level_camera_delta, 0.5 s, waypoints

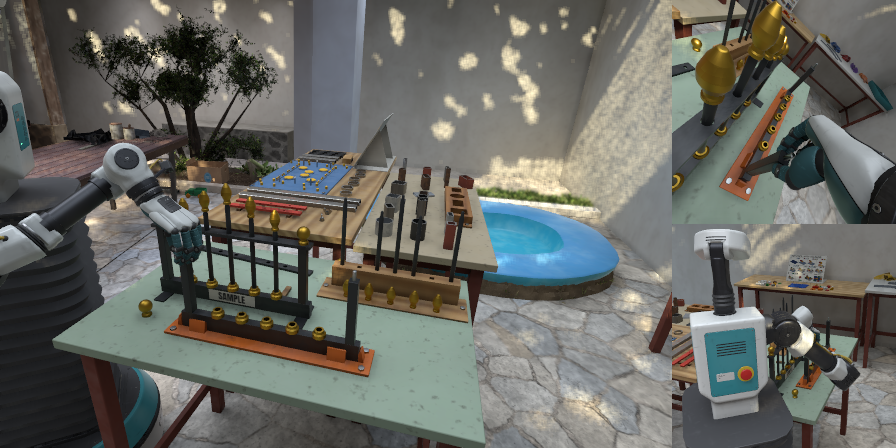R -316 393 759, -1 100 0, 97 1 -25, 14, tips 15 32 125, 20 61 125, 5 62 125, -12 55 122, -28 58 109. Base. Camera 585, 1 38 93, 100 -4 0

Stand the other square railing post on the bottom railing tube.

R500481500500500500527t500486500i500514500m500513500r500519500l500513500 B500500500
